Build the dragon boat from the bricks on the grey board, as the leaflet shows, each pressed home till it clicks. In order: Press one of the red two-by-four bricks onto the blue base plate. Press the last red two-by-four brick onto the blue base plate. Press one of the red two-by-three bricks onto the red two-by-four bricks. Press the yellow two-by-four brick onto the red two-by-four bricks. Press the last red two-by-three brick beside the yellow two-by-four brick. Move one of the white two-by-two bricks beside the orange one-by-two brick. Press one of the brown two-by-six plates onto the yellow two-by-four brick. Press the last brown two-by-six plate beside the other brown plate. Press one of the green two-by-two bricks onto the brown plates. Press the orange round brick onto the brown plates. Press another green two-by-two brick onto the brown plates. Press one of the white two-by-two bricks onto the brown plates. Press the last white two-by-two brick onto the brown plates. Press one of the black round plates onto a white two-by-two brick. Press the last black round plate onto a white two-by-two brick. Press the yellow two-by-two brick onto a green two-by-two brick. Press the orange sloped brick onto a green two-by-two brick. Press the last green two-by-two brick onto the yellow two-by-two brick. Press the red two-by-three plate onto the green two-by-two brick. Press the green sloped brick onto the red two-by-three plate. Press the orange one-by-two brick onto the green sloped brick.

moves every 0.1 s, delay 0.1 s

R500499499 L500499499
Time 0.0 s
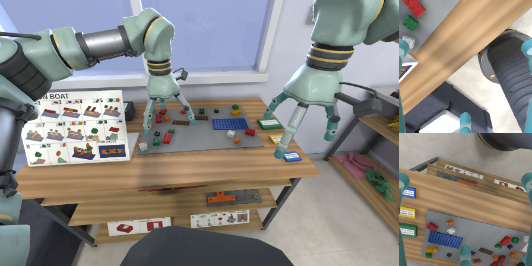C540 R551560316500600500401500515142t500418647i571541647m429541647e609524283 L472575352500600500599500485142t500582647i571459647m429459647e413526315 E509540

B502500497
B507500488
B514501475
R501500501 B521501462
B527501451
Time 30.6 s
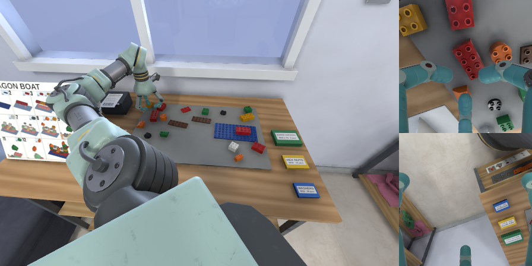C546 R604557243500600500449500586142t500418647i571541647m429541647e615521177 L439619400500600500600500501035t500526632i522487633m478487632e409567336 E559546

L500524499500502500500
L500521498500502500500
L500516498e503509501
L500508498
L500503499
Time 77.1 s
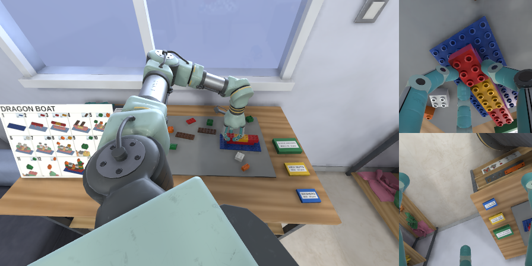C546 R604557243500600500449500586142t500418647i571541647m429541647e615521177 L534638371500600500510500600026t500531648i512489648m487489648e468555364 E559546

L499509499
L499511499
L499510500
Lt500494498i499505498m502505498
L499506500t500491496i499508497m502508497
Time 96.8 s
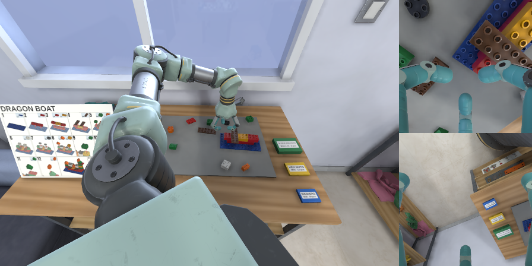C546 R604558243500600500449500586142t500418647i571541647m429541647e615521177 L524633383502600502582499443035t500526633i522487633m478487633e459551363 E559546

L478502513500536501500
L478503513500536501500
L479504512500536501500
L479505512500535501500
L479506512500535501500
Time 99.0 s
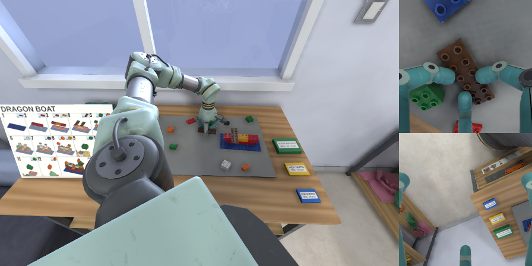C546 R604558243500600500449500586142t500418647i571541647m429541647e615521177 L508649394500600500482500402028t500522634i519488633m482489633e454556362 E559546

Li496503500m504503500
Li495503500m504503500
Li495503500m504503500
Lt500497499i498501498m502501498
Lt500494498i496502496m505502496
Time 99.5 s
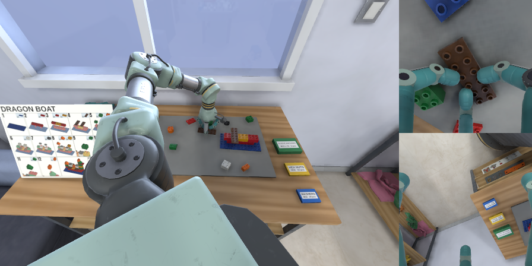C546 R604558243500600500449500586142t500418647i571541647m429541647e615521177 L508649394500600500482500402022t500525633i515492634m485492633e454556362 E559546

L499497498t500494497i495502495
L500489498i494503496m506503496
L501478498501499500500t500494497i493504495m507504495
L506468496501496500500i493505495
L512463493500491500500
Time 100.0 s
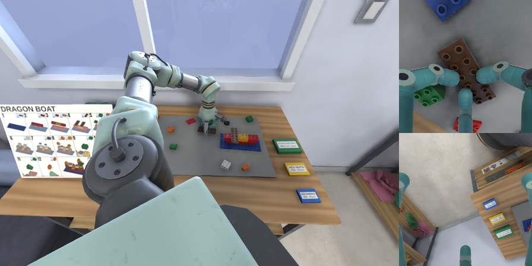C546 R604558243500600500449500586142t500418647i571541647m429541647e615521177 L508647394500600500482500402022t500523633i515491633m485491633e453555362 E559546

L519465489500482500500
L525470487500472500500
L529477485500466500500
L531482484500463500500
L533487483500463500500
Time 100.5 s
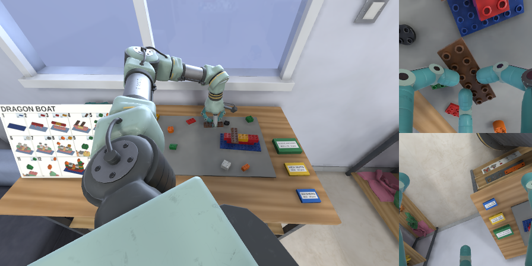C546 R604558243500600500449500586142t500418647i571541647m429541647e615521177 L517633389500600500516500401022t500523633i515491633m485491633e456551362 E559546

L534491482500462500500
L535494482500462500500
L535496482500462500500
L535497482500463499500
L535498482500463499500
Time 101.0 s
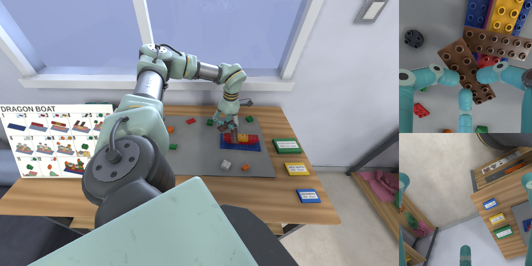C546 R604558243500600500449500586142t500418647i571541647m429541647e615521177 L530630383500600500562500421022t500523633i515491633m485491633e465551364 E559546

L534499482500462499500
L534500482500462500500
L534502482500463500500
L533503483500466500500
L526507486500474500500
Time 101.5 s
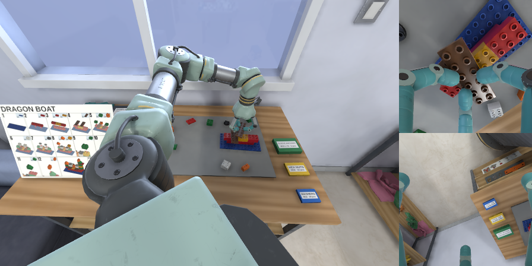C546 R604558243500600500449500586142t500418647i571541647m429541647e615521177 L545631376500600500594500466022t500523633i515491633m485491633e478552364 E559546

L518509490500484499500
L509508494501492499500
hold
hold
L499498499
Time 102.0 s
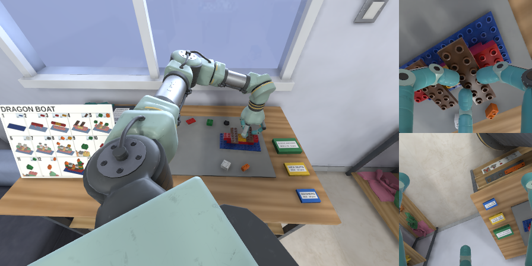C546 R604558243500600500449500586142t500418647i571541647m429541647e615521177 L553634372501600500600499490022t500523633i515491633m485491633e485555363 E559546

Lt500493496i493504496
hold
hold
L499502499499500499500
L498506499
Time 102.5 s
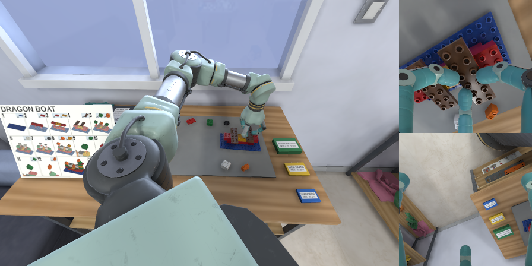C546 R604558243500600500449500586142t500418647i571541647m429541647e615521177 L553634373501600500600499490022t500523633i515491633m485491633e485555363 E559546

L498506499499500498500
hold
hold
hold
L499499498500499501500
L500500498501499501500
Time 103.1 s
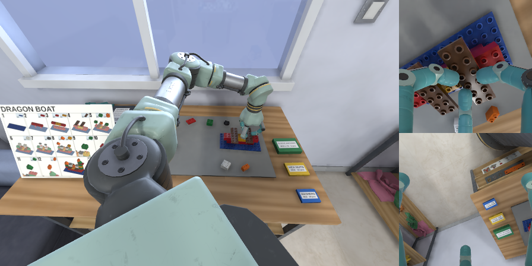C546 R604558243500600500449500586142t500418647i571541647m429541647e615521177 L553636373503600499599497490022t500523633i515491633m485491633e484556364 E559546

L500501499
L500501499
L500501499
hold
L500499499
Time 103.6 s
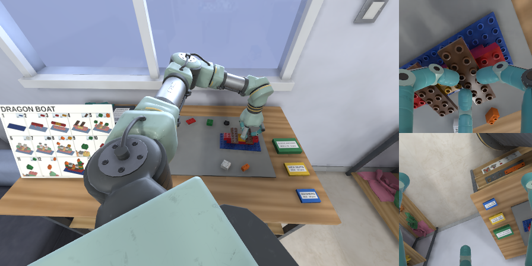C546 R604558243500600500449500586142t500418647i571541647m429541647e615521177 L553637373502600500600498491022t500523633i515491633m485491633e485556363 E559546

L499499500
L499499499
L498500499
L498500498
L499500497
L500500498
hold
L500503499
L499505499
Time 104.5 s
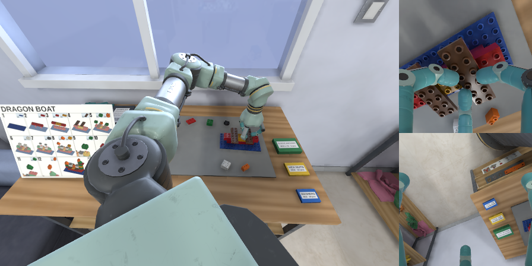C546 R604558243500600500449500586142t500418647i571541647m429541647e615521177 L553637373502600500600498491022t500523633i515491633m485491632e485557364 E559546

L499507499
L499509499
L499510499
L499510499m506505497
L499510499
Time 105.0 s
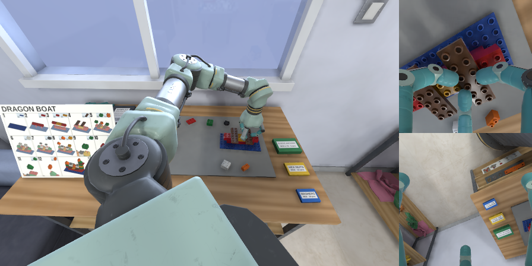C546 R604558243500600500449500586142t500418647i571541647m429541647e615521178 L553639373503600500600498491022t500523632i515491632m485491632e485558364 E559546

Lt500494498i492505496m507505496
L499507499
L499504499
L499501499
L499499499
L499498499
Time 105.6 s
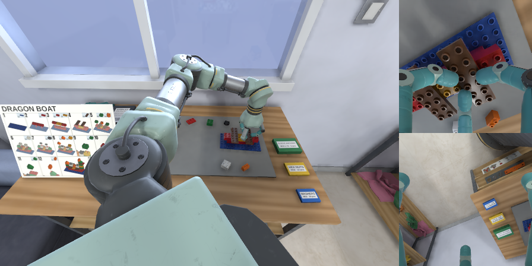C546 R604558243500600500449500586142t500418647i571541647m429541647e615521178 L553639373502600500600498491022t500523632i515490632m485490631e485557364 E559546

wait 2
Lt500496498i494504497m506504497
L499498499t500498499i498501499m502501499
Lt500501500i501500500m499499500
L499496499t500502500i502499500m498499500
L498491500t500504500i503498500m496498500
L496485501t500505500i506496500m494497500
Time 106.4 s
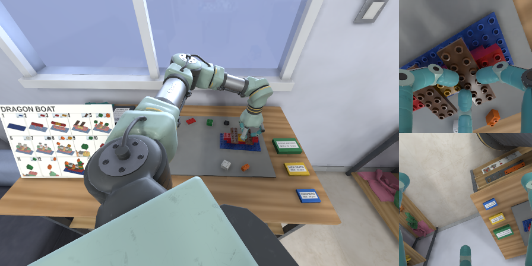C546 R604558243500600500449500586142t500418647i571541647m429541647e615521177 L553638373502600500600498491023t500524633i515491632m485490632e485557363 E559546

L490483506t500502500i506497500
L482484512m496498500
L472488521500502500500t500498499
L463492529500503501500e475494502
L457495535500504501500t500499500e473496502
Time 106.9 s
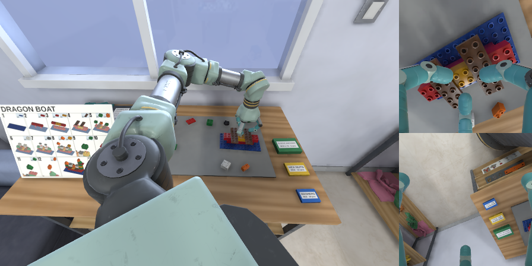C546 R604558243500600500449500586142t500418647i571541647m429541647e615521177 L546633378502600500599498490035t500526632i522487632m478487632e477554364 E559546

L454497537500504501500e471498500
L452501538500504501500e473501500
L452503538500504501500e475502499
L453507537500504501500e480503498
L454510535501504501500
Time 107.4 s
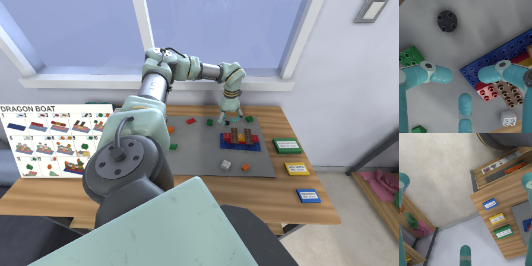C546 R604557243500600500449500586142t500418647i571541647m429541647e615521177 L529633393501600500599499484035t500526633i522487632m478487632e466553364 E559546

L460512531501504500500
L466514526501503500500
L476517518500502500500
L485521510
L493521504
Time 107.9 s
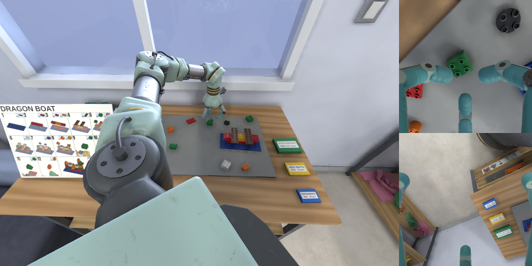C546 R604557243500600500449500586142t500418647i571541647m429541647e615521177 L512639406500600500598500479035t500526633i522487632m478487632e461557363 E559546

L497518501
L499511499
L499504499501500500500
hold
hold
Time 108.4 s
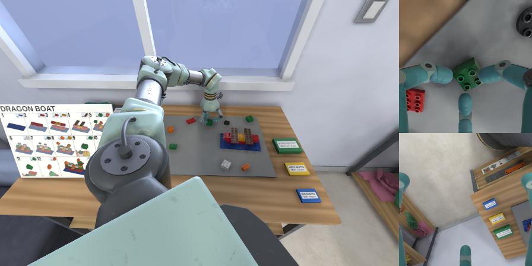C546 R604557242500600500449500586142t500418647i571541647m429541647e615521177 L510646407500600500598500479035t500526633i522487632m478487632e462559363 E559546

Lt500496500i497502500m503502500
Lt500495500i496503500m504502500
Lt500495500m504502500
Lt500496500i496502500m504502500
Lt500497500i496502500m504503500
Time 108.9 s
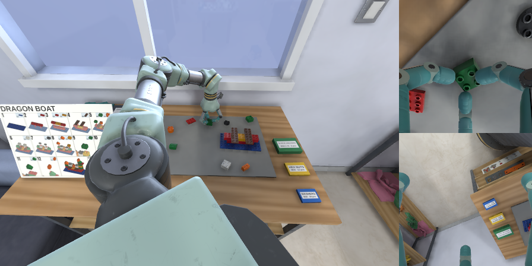C546 R604557243500600500449500586142t500418647i571541647m429541647e615521177 L510646407500600500598500479027t500521633i519489632m481489632e462559363 E559546

Lt500497500i496502500
Lt500501500i496502500m499500500
Lt500500499i499501499m501501499
Lt500497497i496502497m504503497
L500499498
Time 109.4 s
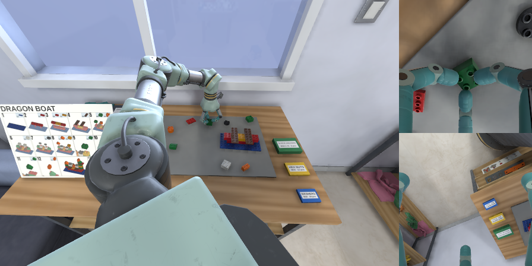C546 R604557243500600500449500586142t500418647i571541647m429541647e615521177 L510646407500600500598500479022t500520633i515491633m483490633e462559363 E559546

L500497498m505503498
L500489498i496503497m506503497
L501480498t500496498
L504472496m506504497
L509469491
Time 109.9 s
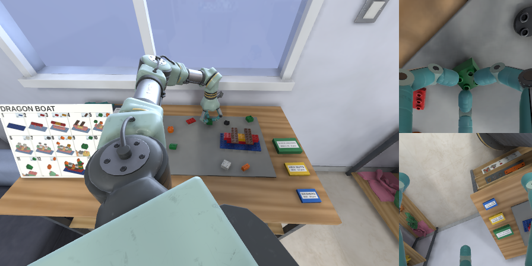C546 R604557243500600500449500586142t500418647i571541647m429541647e615521177 L511642407500600500598500479022t500520633i516491632m483490633e460557363 E559546

L520470484500499500500i495503497
L531473477t500495497m506504496
L541475470500498500500
L546476467500497500500m506505496
L549479464500496500500
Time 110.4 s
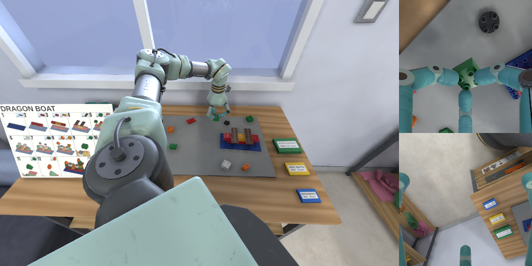C546 R604557243500600500449500586142t500418647i571541647m429541647e615521177 L522631399500600500598500481022t500520633i516491632m483490633e464553364 E559546

L551484462499496500500e538492502
L552491462500497500500e542493501
L552496462500497500500m507505495
L551499462500497500500i494504496
L549501463500497500500
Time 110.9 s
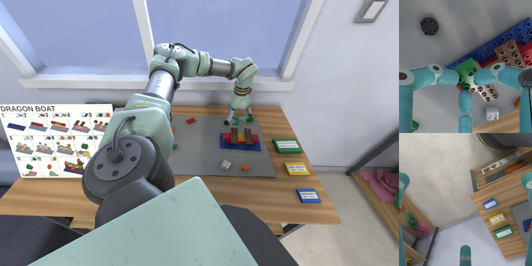C546 R604557243500600500449500586142t500418647i571541647m429541647e615521177 L542627386500600500599500485022t500520633i516491632m483490633e476550364 E559546

L543502467500497500500m507506495
L536504473t500494497
L525507481500498499500
L516509488
L507508493
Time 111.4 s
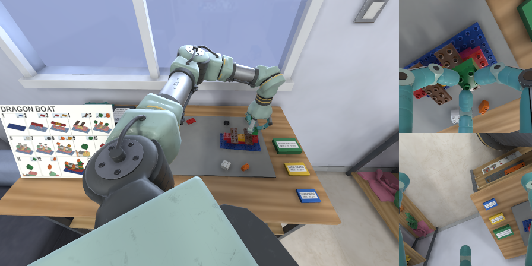C546 R604558243500600500449500586142t500418647i571541647m429541647e615521177 L559628373500600500599500489022t500520633i515492632m483491633e491551362 E559546

hold
L500500498500500500500
hold
hold
L499501500498504500500
L499503501497507500500
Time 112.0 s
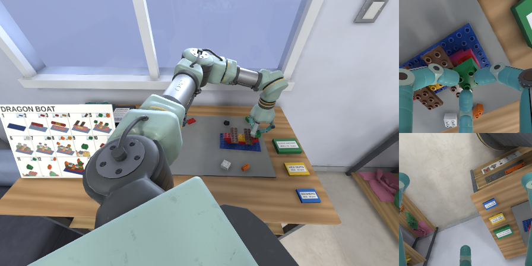C546 R604558243500600500449500586142t500418647i571541647m429541647e615521177 L562631372500600500599500490022t500520633i515492632m483491633e494553362 E559546

L499504501497507500500
hold
hold
L499498499
hold
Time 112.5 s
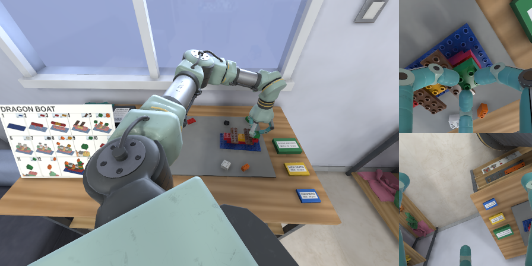C546 R604558243500600500449500586142t500418647i571541647m429541647e615521177 L561632372500600497599500483022t500520633i515492632m483491633e494554362 E559546

Lt500494496i495504497m507506495
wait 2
L499500499500499499500
L499501499
L499503499
L500502498
